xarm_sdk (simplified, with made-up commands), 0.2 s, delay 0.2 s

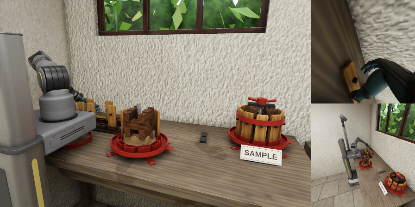R 505 180 36, -14 -60 -79, 97 -25 1, 57, tips 12 4 105, 20 74 105, 6 74 106. Base. Camera -563 -678 444, 90 35 -26, 37 -93 0
arm.set_servo_cartesian([505.3, 180.0, 35.7, 179.0, 38.0, 74.9])
arm.set_gripper_position(605)
arm.move_thumb(12.5, 4.3, 104.7)
arm.move_index(20.2, 74.3, 105.4)
arm.move_middle(5.8, 74.1, 105.6)
base.move(0.0, 0.0, 0.0)

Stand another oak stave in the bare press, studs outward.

arm.set_servo_cartesian([505.5, 180.3, 15.1, 179.6, 38.0, 75.3])
arm.set_gripper_position(461)
arm.move_thumb(12.6, 10.8, 104.7)
arm.move_index(20.2, 65.8, 105.4)
arm.move_middle(5.0, 65.6, 105.6)
base.move(0.0, -0.1, 0.0)
